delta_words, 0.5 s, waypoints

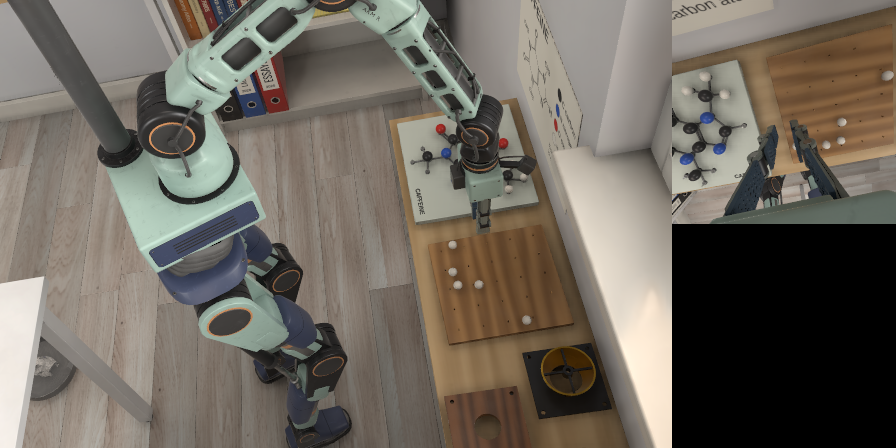R 91 1184 805, 1 100 1, 13 0 -99, 24. Base. Camera 1260, -13 81 57, 99 16 0

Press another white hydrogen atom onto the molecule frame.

R left 14 down 10 near 104 cw 7 B500501500
